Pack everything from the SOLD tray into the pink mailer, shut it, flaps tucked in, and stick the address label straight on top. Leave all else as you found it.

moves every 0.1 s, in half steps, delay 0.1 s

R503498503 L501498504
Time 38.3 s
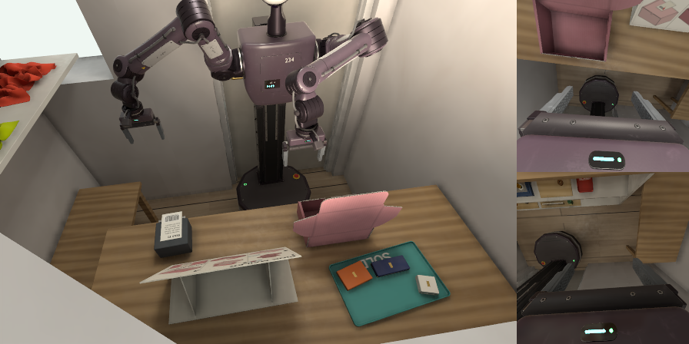C549 R382677445500600500401500483110e451572457 L530670404500600500401500483110e580591460

B502503496
R501498502 B506510486
L504500501 B512521472
B519531459
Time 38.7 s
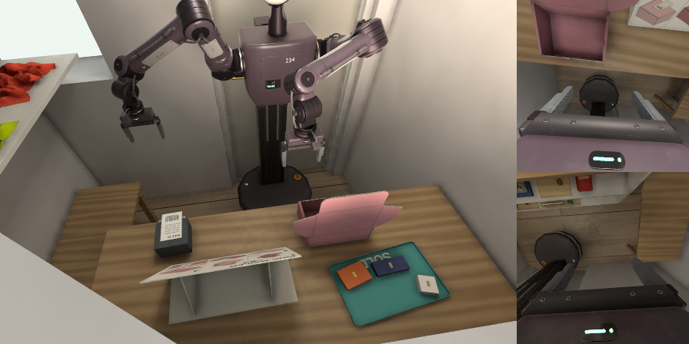C549 R382677448500600501401500486110e452572457 L529670402500600500401500486110e581591458

B524539449
B528544440
B532549433
B534552428
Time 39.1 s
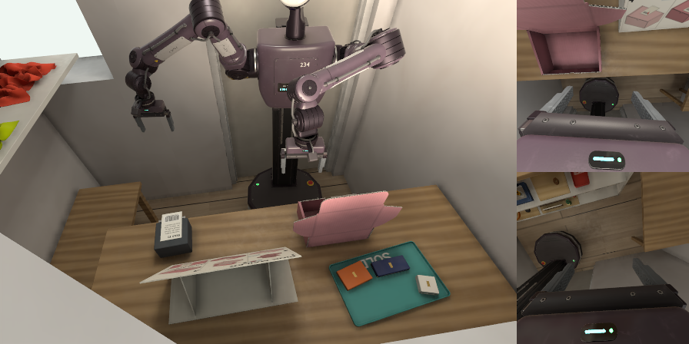C549 R392676463500600501400500505110e462572459 L527670390500600500400500505110e588591433

B535552427
B534551429
R502498501 B531548434
B528543441
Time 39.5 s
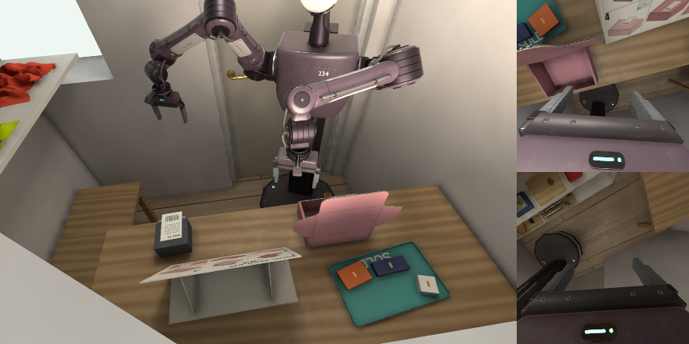C549 R404677478500600501404500527110e472572460 L520671378500600500404500527110e589591407

B524536450
B518528461
B511519473
B505509487
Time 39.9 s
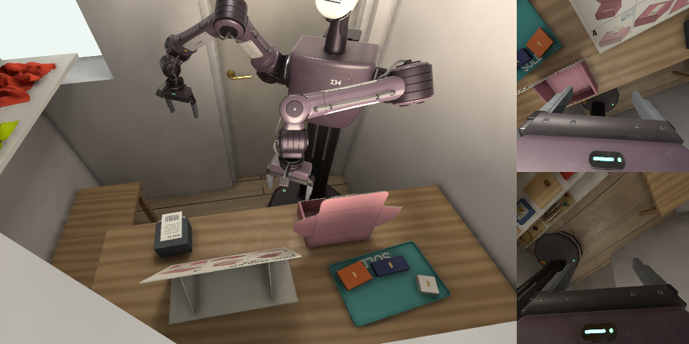C549 R413677486500600501408500539110e477572459 L515671371500600500408500539110e587591392

hold
hold
hold
hold
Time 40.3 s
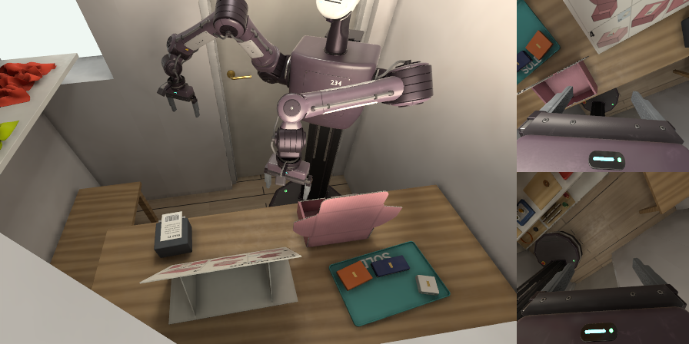C549 R412677487500600500408500539110e477572459 L514670372500600500408500540110e587591392

hold
hold
hold
hold
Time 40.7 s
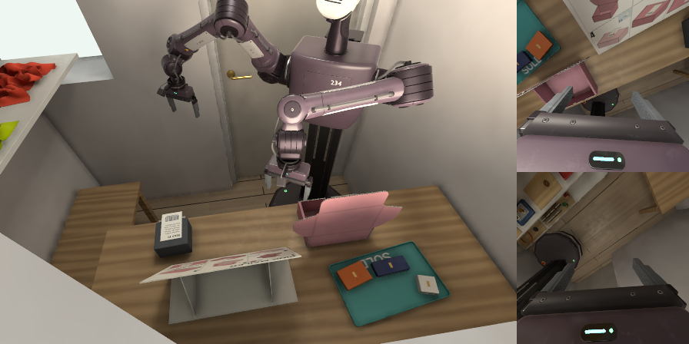C549 R413677486500600501408500539110e478572459 L515670371500600500408500539110e587591391

hold
L505502474501504502496e491496507
L509508443501508504490e491496507
L521512421501512504500
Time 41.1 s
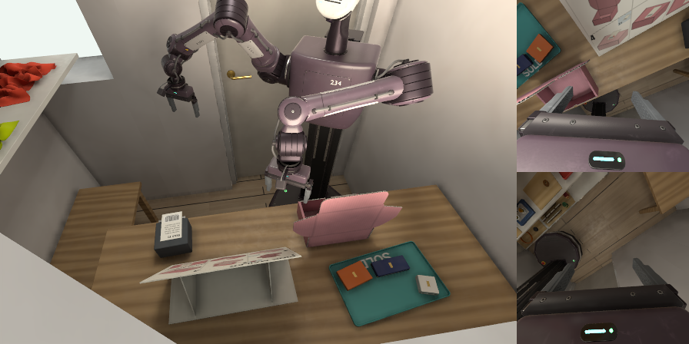C549 R413677487500600500408500539110e478572459 L515671366499600501409499542110e587590392

L536516409501514504484
L551520409501516504500
L562526418501520504493
L571536430499520502500
